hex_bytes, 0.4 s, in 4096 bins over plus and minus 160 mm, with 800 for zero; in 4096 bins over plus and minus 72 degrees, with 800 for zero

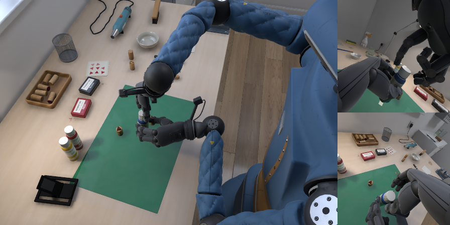R -84 698 510, -8 97 -23, -24 20 95, 47, tips 16 14 123, 26 78 125, 6 78 125, -13 42 61. L -86 754 493, -78 36 52, 61 23 76, 28, tips 20 -23 123, 25 -67 125, 6 -66 125, -14 -43 56. Camera 863, -1 81 58, 100 1 0

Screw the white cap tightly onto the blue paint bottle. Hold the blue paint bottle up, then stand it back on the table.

7D78546697EB7B765C65E8008008008008008008007F38018037F28388007E08037ED7F97FCDE4800800800800800800800800800800800800
